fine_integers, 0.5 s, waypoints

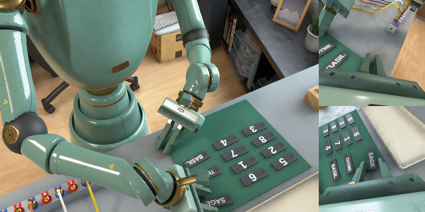R 623 -82 19, 29 64 -71, 91 -42 0, 37. L 440 -66 16, 20 -79 -58, -97 -25 1, 13. Camera 840 -399 744, -53 42 -74, 62 78 0
62316,-8249,1856,-21748,-13905,-8903,3680,43972,-6647,1610,18870,-14463,9660,1300

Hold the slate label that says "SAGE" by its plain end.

62323,-8295,1661,-21860,-13839,-8907,3683,43977,-6649,1210,19723,-13784,10124,1351
